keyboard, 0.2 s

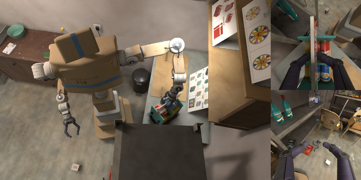R -506 1312 244, 27 52 -81, -93 -6 -35, 40, tips 0 -29 146, 0 28 147. L 213 1193 441, -26 93 -27, -61 6 79, 0, tips 0 7 145, 0 -8 146. Base. Camera 2306, -1 90 44, 100 1 0

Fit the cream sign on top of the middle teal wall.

L> f4 k1 j1
